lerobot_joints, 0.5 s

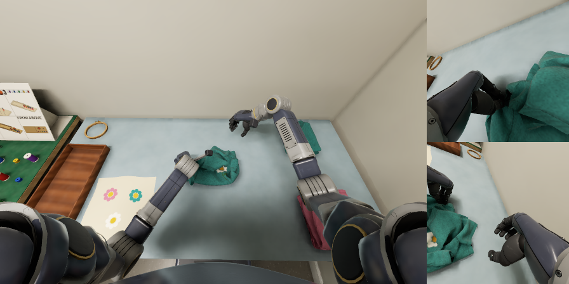R joints 26 42 -41 70 53 -76 -34, 571 -116 152, -8 7 -99, 65 76 0, 40, tips 14 20 125, 21 74 126, 4 75 125, -13 75 122, -28 77 109. L joints 46 9 -77 88 -20 -69 69, 461 114 16, 1 -11 -99, -87 -49 5, 0, tips 14 -38 125, 21 -51 126, 4 -52 125, -13 -47 121, -28 -49 109. Torso joints 684. Base. Head 0 55. Camera 105 -1 735, 57 0 -82, 0 -100 0
{"right_j1.pos": 25.6, "right_j2.pos": 42.2, "right_j3.pos": -41.0, "right_j4.pos": 70.2, "right_j5.pos": 53.0, "right_j6.pos": -75.5, "right_j7.pos": -34.4, "right_grip.pos": 41, "right_thumb_x.pos": 14.4, "right_thumb_y.pos": 19.8, "right_thumb_z.pos": 124.6, "right_index_x.pos": 21.0, "right_index_y.pos": 73.9, "right_index_z.pos": 125.8, "right_middle_x.pos": 4.1, "right_middle_y.pos": 74.7, "right_middle_z.pos": 125.2, "right_ring_x.pos": -12.9, "right_ring_y.pos": 74.6, "right_ring_z.pos": 121.9, "right_little_x.pos": -27.9, "right_little_y.pos": 77.5, "right_little_z.pos": 108.8, "left_j1.pos": 45.6, "left_j2.pos": 8.9, "left_j3.pos": -77.1, "left_j4.pos": 87.7, "left_j5.pos": -20.3, "left_j6.pos": -69.3, "left_j7.pos": 68.5, "left_grip.pos": 0, "left_thumb_x.pos": 14.4, "left_thumb_y.pos": -38.0, "left_thumb_z.pos": 125.4, "left_index_x.pos": 20.7, "left_index_y.pos": -50.6, "left_index_z.pos": 125.7, "left_middle_x.pos": 4.0, "left_middle_y.pos": -51.9, "left_middle_z.pos": 125.3, "left_ring_x.pos": -13.0, "left_ring_y.pos": -46.6, "left_ring_z.pos": 121.2, "left_little_x.pos": -28.0, "left_little_y.pos": -48.9, "left_little_z.pos": 109.0, "t1.pos": 684.3, "forward.pos": 0.0, "left.pos": 0.0, "turn_left.pos": 0.0, "pan.pos": 0.0, "tilt.pos": 55.0}

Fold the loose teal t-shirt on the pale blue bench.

{"right_j1.pos": 24.7, "right_j2.pos": 42.1, "right_j3.pos": -41.4, "right_j4.pos": 69.9, "right_j5.pos": 52.2, "right_j6.pos": -74.9, "right_j7.pos": -33.7, "right_grip.pos": 41, "right_thumb_x.pos": 14.5, "right_thumb_y.pos": 19.5, "right_thumb_z.pos": 124.7, "right_index_x.pos": 21.0, "right_index_y.pos": 74.1, "right_index_z.pos": 125.9, "right_middle_x.pos": 4.3, "right_middle_y.pos": 74.0, "right_middle_z.pos": 125.8, "right_ring_x.pos": -12.9, "right_ring_y.pos": 74.5, "right_ring_z.pos": 121.9, "right_little_x.pos": -27.9, "right_little_y.pos": 77.3, "right_little_z.pos": 108.8, "left_j1.pos": 48.4, "left_j2.pos": 6.9, "left_j3.pos": -77.9, "left_j4.pos": 88.6, "left_j5.pos": -21.6, "left_j6.pos": -67.9, "left_j7.pos": 65.2, "left_grip.pos": 0, "left_thumb_x.pos": 19.7, "left_thumb_y.pos": -75.3, "left_thumb_z.pos": 107.6, "left_index_x.pos": 18.9, "left_index_y.pos": -31.4, "left_index_z.pos": 116.8, "left_middle_x.pos": 4.7, "left_middle_y.pos": -43.2, "left_middle_z.pos": 120.5, "left_ring_x.pos": -13.0, "left_ring_y.pos": -46.4, "left_ring_z.pos": 121.1, "left_little_x.pos": -27.9, "left_little_y.pos": -48.8, "left_little_z.pos": 108.9, "t1.pos": 684.1, "forward.pos": 0.0, "left.pos": -0.2, "turn_left.pos": 0.0, "pan.pos": 0.0, "tilt.pos": 55.0}
